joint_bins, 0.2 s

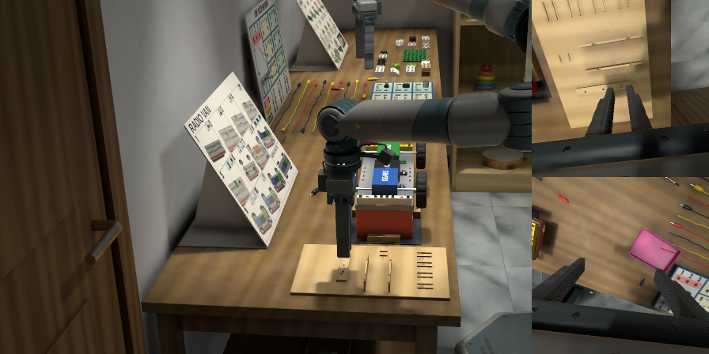R joints 109 63 -87 117 107 -104 -127, 489 -353 266, 0 0 -100, 6 -100 0, 124. L joints 94 58 -101 95 92 -82 27, 615 410 73, 0 0 -100, 17 99 0, 22. Torso joints 608. Base. Camera 718 1789 760, 3 -93 -36, -100 -1 -6

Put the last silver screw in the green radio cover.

128 128 128 128 128 128 128 247 121 128 127 127 124 134 129 43 128 128 128 128
